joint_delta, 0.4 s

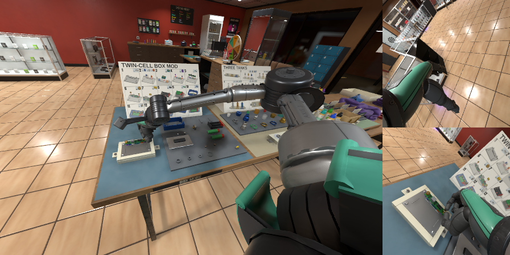R joints 121 58 -120 118 56 -58 75, 535 -196 36, 6 1 -100, 100 -4 5, 0, tips 16 37 106, 19 55 108, 7 44 72, -10 41 65, -21 40 58. L joints 109 68 -61 106 69 -112 58, 477 359 298, 0 0 -100, -85 -53 0, 96, tips 15 12 123, 21 -106 124, 4 -106 125, -13 -107 122, -28 -104 102. Torso joints 233. Base. Head -40 30. Camera 130 -59 400, 59 -56 -59, -64 -76 9

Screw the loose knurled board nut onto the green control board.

R500500500501499500502504t503497499i500505499m500500499r500500500l500500500 B500500500
